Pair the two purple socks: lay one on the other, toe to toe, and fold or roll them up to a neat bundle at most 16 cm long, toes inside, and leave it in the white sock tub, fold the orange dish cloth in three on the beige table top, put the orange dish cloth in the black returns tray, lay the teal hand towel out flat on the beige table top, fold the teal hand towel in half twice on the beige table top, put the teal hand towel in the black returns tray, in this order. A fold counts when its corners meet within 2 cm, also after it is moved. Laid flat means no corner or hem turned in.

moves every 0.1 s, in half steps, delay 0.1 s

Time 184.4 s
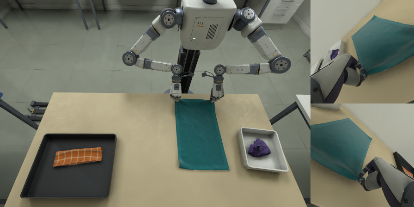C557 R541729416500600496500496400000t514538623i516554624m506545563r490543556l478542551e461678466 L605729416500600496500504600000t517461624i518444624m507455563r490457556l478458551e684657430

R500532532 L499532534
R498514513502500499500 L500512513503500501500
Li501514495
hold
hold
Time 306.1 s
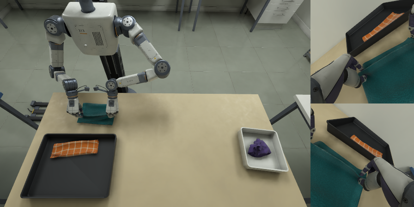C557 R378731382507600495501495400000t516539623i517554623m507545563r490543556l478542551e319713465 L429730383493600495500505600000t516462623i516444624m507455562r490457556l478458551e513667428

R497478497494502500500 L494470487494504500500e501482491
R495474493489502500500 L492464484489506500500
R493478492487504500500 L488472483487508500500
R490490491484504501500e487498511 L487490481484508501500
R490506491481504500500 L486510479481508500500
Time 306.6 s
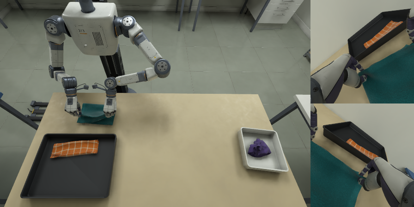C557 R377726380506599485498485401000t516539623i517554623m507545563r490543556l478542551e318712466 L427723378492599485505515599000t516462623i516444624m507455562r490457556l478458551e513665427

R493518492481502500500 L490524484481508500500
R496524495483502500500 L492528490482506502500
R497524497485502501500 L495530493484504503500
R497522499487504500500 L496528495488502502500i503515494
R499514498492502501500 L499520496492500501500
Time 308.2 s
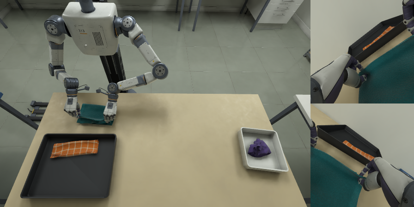C557 R375728379506597475495476403000t516539623i517554623m507545563r490543556l478542551e316713471 L424734374489593466510535593000t517462622i517444624m507455562r490457556l478458551e511674430

L500500494t500492498i501510496
L500500494498500501500t500496499i501507498m500500502r500501502l500501501
L500500494t499504500i499498499m500501507r500501503l500501503
L500500494t499508501i499493500m500500507r500502508l501503506
L500500494497500499500t499509501i499492500m499501508r500501505l501502507
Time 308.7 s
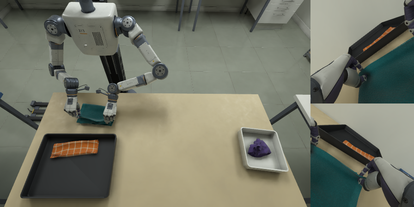C557 R375728379506597475495476403000t516539623i517554623m507545563r490543556l478542551e316713471 L424733373489593465510536593002t516464623i516440625m507456568r490458560l478460554e510673430

L500500494t499511502i499491501
L501500496t498513501i499493500m500501504r500500502
L501500496t498513501m500500502
L501500496498500501500t498512501i500498500r500500502
L501490497t499510501
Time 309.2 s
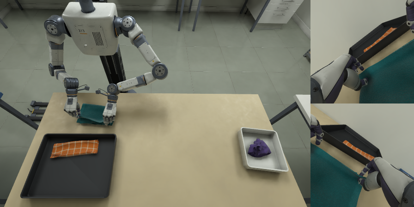C557 R375728379506597475495476403000t516539623i517554623m507545563r490543556l478542551e316713471 L424733371489593464510537592016t515474624i515431625m506456574r490459564l479461559e510673430

L502480499502500499500t499509501r500501501
L506472498508500499500r500501501
L512466498513500500500t500503500
L516462497516500499500t501496500
L516464497518500498500t501493500e513456489
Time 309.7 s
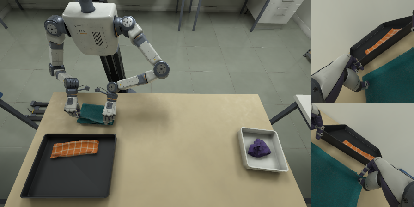C557 R375728379506597475495476403000t516539623i517554623m507545563r490543556l478542551e316713471 L426726371489595470510531594025t514483625i515430625m506456574r490460566l479461559e512670429

L510476499512500498500
hold
L500500500
hold
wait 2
R509502495514498497500 L499508509510496503500
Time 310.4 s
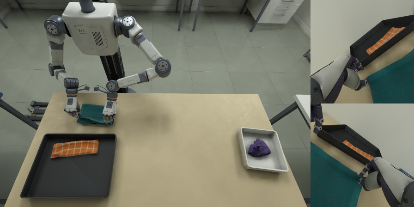C557 R375728379506597475495476403000t516539623i517554623m507545563r490543556l478542551e316713471 L428722371491597476510525596018t515476625i515430625m506456574r490460566l479461559e514664428

R518502490527496497500 L496518518520494508500
R523502488533494497500 L496522520524492509500
R521502488533494497500 L496522520524492509500i500499500
R519504489532496495500 L496522520522492507500
R518508490533496497500 L496524518517492507500
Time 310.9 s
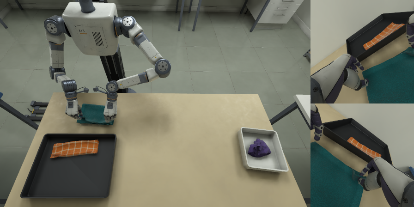C557 R379729378509600497498497400000t516539623i517554623m507545563r490543556l478542551e321712460 L427727376486599491504510599018t515476625i515430625m506456574r490460566l479461559e513665428

R514516493529496498500 L498526511512494504500
R513520494525498500500 L500528506508498504500
R509524495523500500500 L499528503503500501500e496506499
R504524494519500500500 L499526503
R495516498513500500500 L500516500
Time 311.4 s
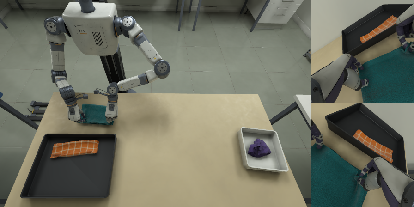C557 R383733377510597522501522403000t516538623i517554623m507545563r490543556l478542551e328710450 L426733379482598500500500600018t515476625i515429625m506456574r490460566l479461559e512667428

R485506499
R481504500 Lt500501499
R478504499 Li499500500
R478504499e479498505
R477504500
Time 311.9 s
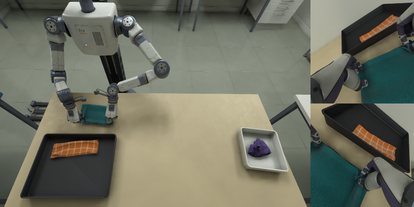C557 R380735377510595528501528404000t516538623i517554623m507545563r490543556l478542551e328709450 L426734379482598500500500600019t515477624i515430625m506456574r490460566l479461559e512667428

R478502499 Lt500495499i500505499m500500499r500500499
R480502498 Lt501489498i501510498m500500497r500500497l500499498
R487502498 Lt501485497i502514497l501500497
Lt501489498m500500497r500500497l501499497
Lt500495500i501505499m500500497r500500497l501499498
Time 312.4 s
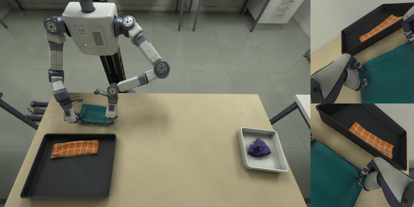C557 R375735377510596528501528404000t516538623i517554623m507545563r490543556l478542551e324709451 L426735379482598500500500600005t516467622i516438624m506456571r491460563l479461557e512668428

Lt500500501i500500501m500500497l500500498
R500502500 Lt499502501i499498501m500500497r500500497l500500498
R500502500498500501500t501517494i502485494
R504498501485500501500t503524489i504478489 Lt499504501i499497501m500501500r499500500l500499500
R508494504475500500500t503525488i504477488 L501506497t499507501i499493501m500500502r499500503l500501502
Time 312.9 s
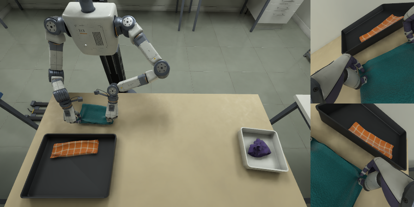C557 R375735377510596527501527404000t516539623i517554623m507545563r490543556l478542551e324709451 L426735379482598500500500600004t516466623i516440624m506456567r491460559l479460554e512668428

R510492505468500500500t503526488i505477488 L501504497t499509502i499491502r500501504l500501505
R510492505466500501500 L501504497t499509502i499491502m500500502l500501505
R510494503467500503500i505476488 Lt499508501i499492501m500500502r500500502
R510498503469500502500t503526488 L501506497t500508501i499492501m500500502r500500502
R510502505468500500500i505475487 Li499492501m500500502
